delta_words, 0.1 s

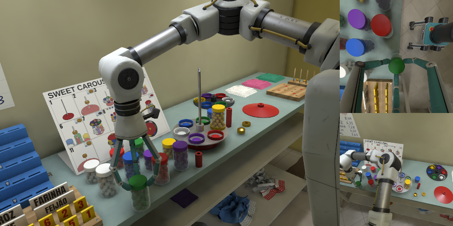R -113 439 549, 0 100 0, 23 0 -97, 45, tips 0 -27 199, 25 15 199, -27 15 200. Base. Camera 527, -3 41 91, 100 6 0

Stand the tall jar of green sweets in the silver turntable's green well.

R up 1 close 17t500518494i479488493m522487492 B500500500
